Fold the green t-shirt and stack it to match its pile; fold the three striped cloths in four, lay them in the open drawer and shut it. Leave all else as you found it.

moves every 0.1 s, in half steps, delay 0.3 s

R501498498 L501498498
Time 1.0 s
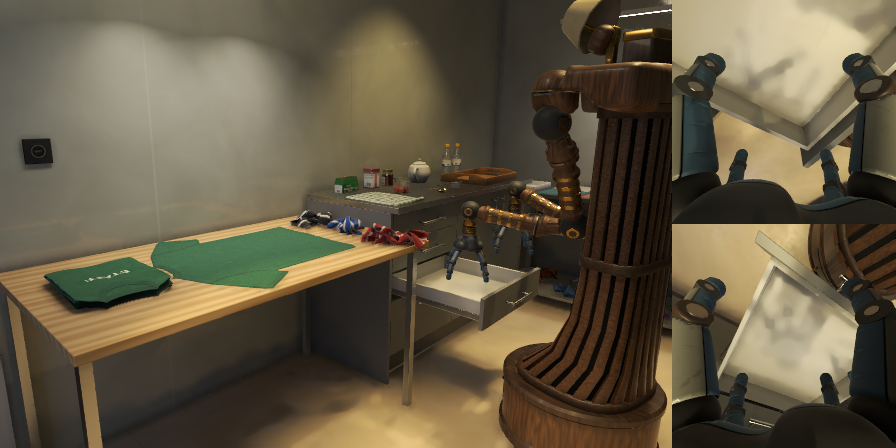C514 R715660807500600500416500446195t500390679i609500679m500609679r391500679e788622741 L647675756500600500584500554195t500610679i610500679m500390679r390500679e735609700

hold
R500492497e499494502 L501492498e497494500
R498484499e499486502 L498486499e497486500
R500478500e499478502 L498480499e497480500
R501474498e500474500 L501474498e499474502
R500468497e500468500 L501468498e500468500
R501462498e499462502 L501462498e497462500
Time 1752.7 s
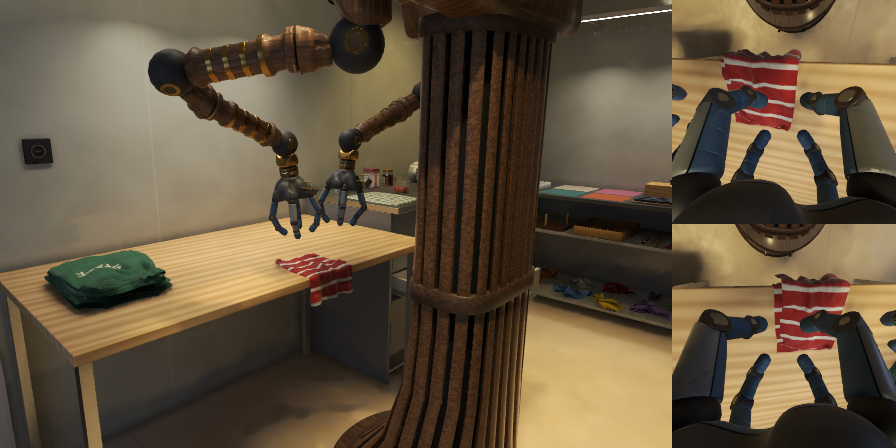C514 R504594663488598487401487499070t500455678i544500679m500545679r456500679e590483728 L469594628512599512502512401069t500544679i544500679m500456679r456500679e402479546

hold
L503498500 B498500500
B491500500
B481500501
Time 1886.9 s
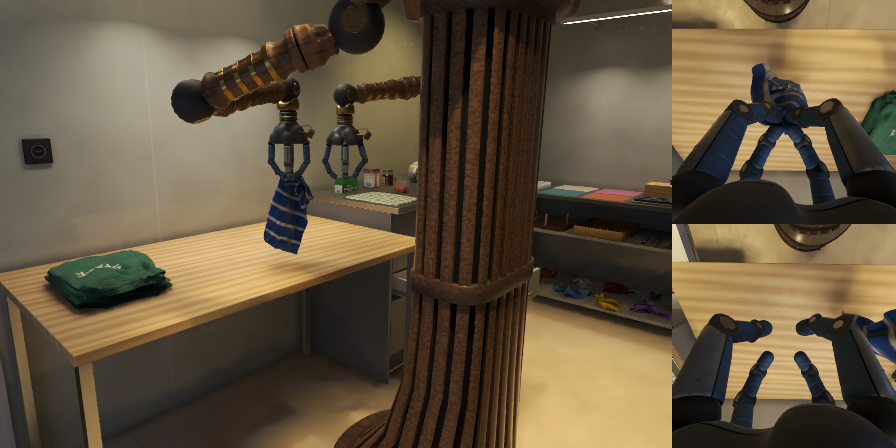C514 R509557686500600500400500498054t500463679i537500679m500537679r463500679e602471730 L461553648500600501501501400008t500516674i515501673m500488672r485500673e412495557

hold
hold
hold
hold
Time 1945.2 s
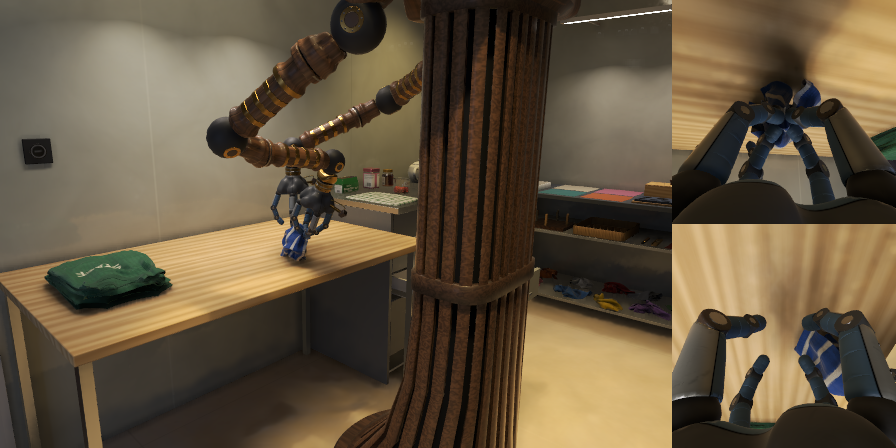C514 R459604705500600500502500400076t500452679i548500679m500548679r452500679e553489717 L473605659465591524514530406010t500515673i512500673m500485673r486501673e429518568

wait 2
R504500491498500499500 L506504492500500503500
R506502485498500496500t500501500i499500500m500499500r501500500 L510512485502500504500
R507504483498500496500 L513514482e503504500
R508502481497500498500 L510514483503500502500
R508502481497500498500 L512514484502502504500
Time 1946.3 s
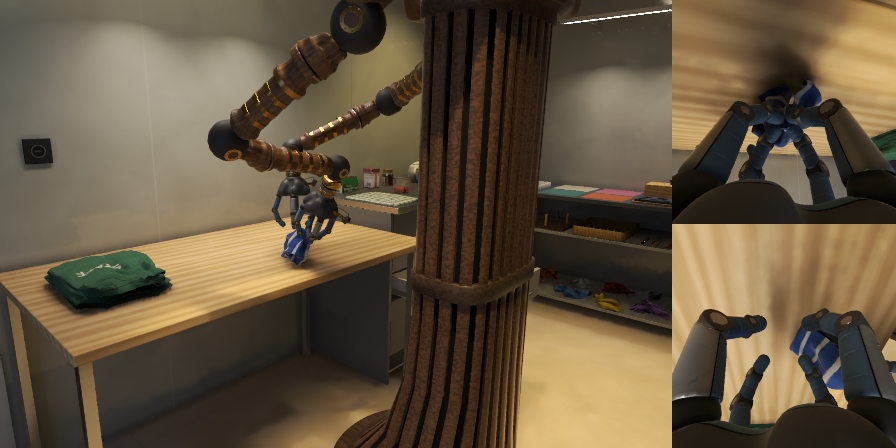C514 R461605701503600497502497400074t500453679i547500679m500547679r453500679e553490716 L476609655463589525512532406010t500515673i512500673m500485673r486501673e430520568

R508504481498500496500t500501500i499500500m500499500r501500500 L512514484m500531476
R507504483497500498500 L513514482500500503500
R509502484497500498500 L510514483502500504500
R509502484498500496500e487502494 L512514484502500504500
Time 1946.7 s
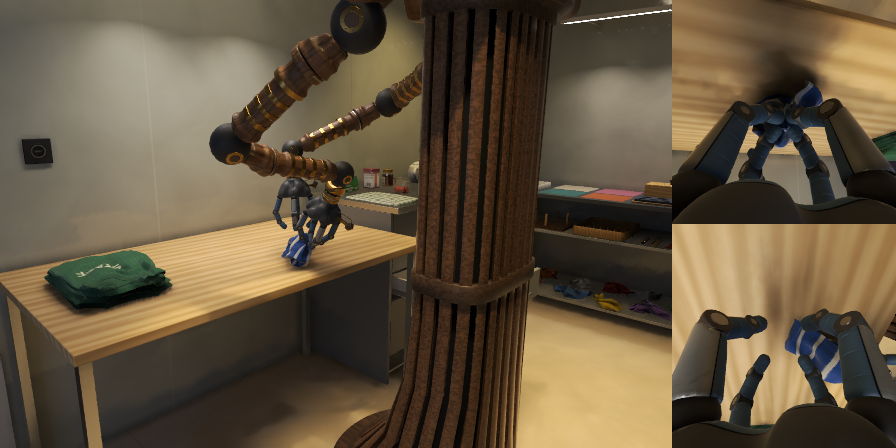C514 R462607697505600495502495400072t500454679i546500679m500546679r454500679e552491715 L478613652461588527512533407010t500515673i512500673m500485673r486501673e431522566

R507504483e487502494 L512514484
R504502488498500499500 L505508489502500501500
L501502496
hold
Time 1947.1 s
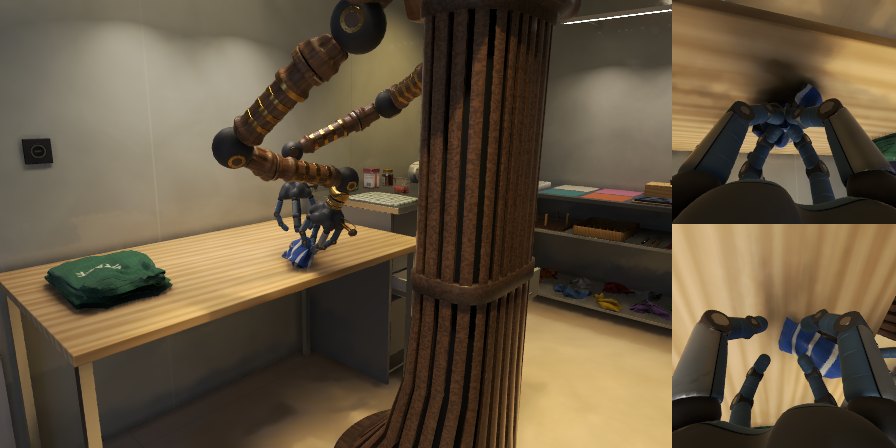C514 R464608694507600493501493400071t500455679i545500679m500545679r455500679e552492715 L480616649459587528511535407010t500515673i512500673m500485673r486501673e433525565

hold
hold
R501506491502504501500t500501500i499500500m500499500r501500500 L501498498
R503514485503508502500t500505498i494500498m500493498r506500498
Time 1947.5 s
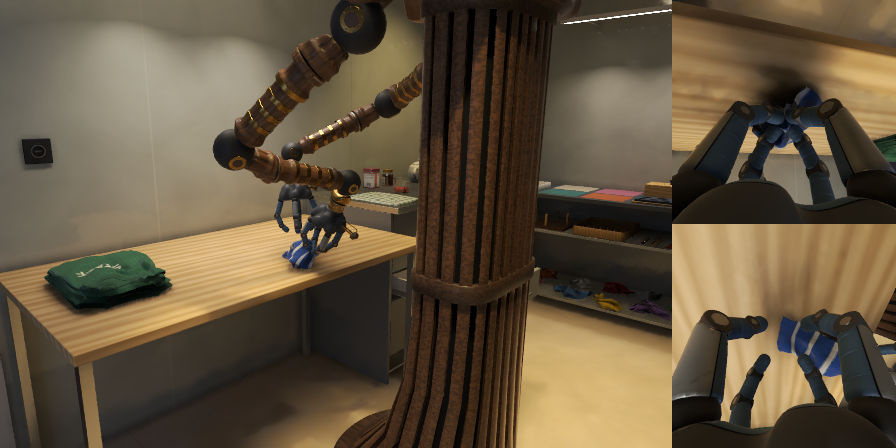C514 R464608692508599493501493400071t500455679i545500679m500545679r455500679e552492715 L481617647459587528511535407010t500515673i512500673m500485673r486501673e433526565

R503518482503508502500t500503500i498500500m500497500r502500500
R503516482503508502500t500505499i494500498m500493498r506500498
R503516482503510502500t500511496i483500494m500484494r517500494
R503518485502510504500t500503501i497500501m500497501r503500501
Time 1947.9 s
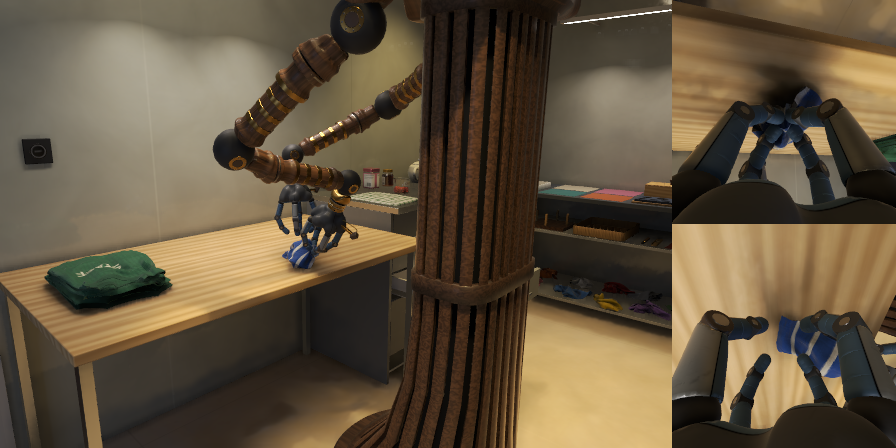C514 R464611691506600494498494400065t500458678i543500678m500542678r458500678e552493714 L481617647459587528511535407010t500515673i512500673m500485673r486501673e433526565

R504518483502508504500t500503499i497500499m500496499r503500499
R503518482503508502500t500507498i492500497m500491497r508500497
R502516484503510502500t500499500i501500501m500501501r499500501e489506492
R502518484503510502500t500503499i495500499m500495499r505500499e491508491
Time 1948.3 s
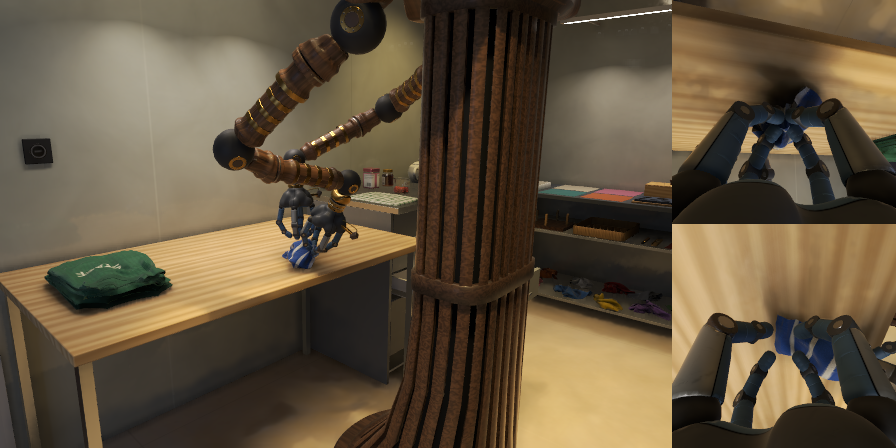C514 R465615687504600495490496401049t500465677i534500676m500533677r466500676e552496713 L481617647459587528511535407010t500515673i512500673m500485673r486501673e433526565

R503520490503506502500t500495503i507500504m500507504r493500504
R506522492503506502500t500500501i500500501m500500501r500500501
R503522495503506502500t500505498i493500497m500492497r507500497
R502524494502506501500t500499501i501500501m500501501r499500501
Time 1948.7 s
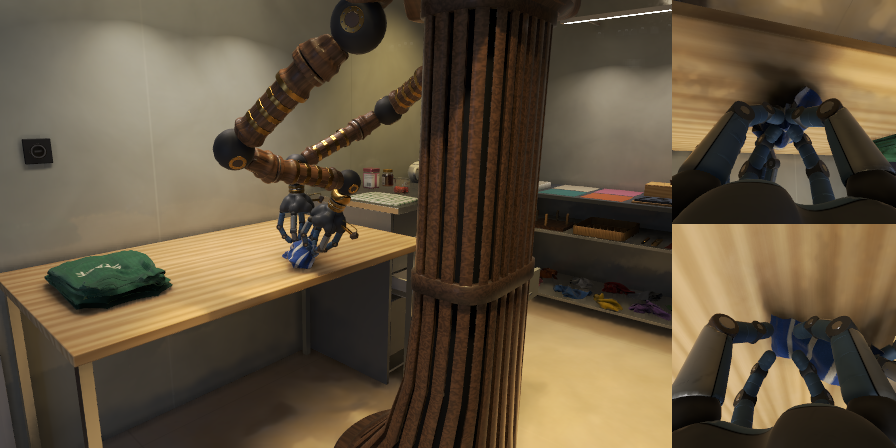C514 R465619684502600497484498401044t500467677i531500676m500530676r469500676e552498712 L481617647459587528511535407010t500515673i512500673m500485673r486501673e433525565

R502524494502506501500t500502499i497500499m500497499r503500499
R503522492503504502500t500497502i506500503m500507503r494500503
R503512495t500501500i499500500m500499500r501500500
R501502498502502501500t500504499i494500498m500493498r506500498
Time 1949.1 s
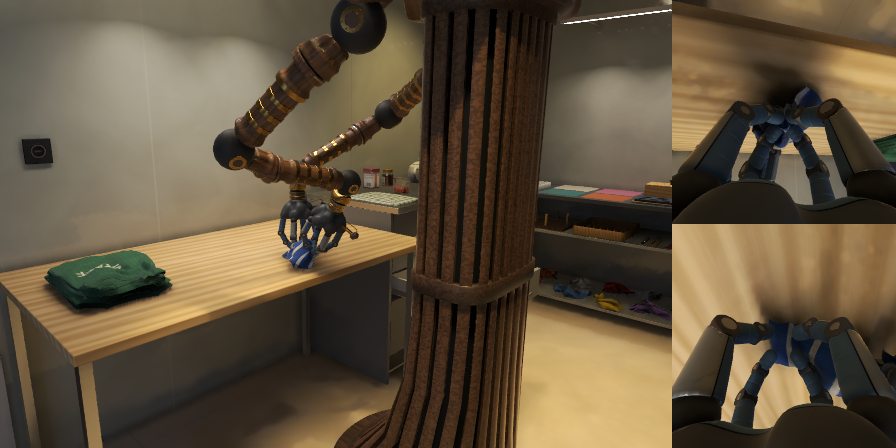C514 R465625683501600499479499402041t500468677i530500676m500529677r470500676e552502710 L481617647459587528511535407010t500515673i512500673m500485673r486501673e433526565

Rt500499501i502500501m500503501r498500501
Ri504500502
hold
hold
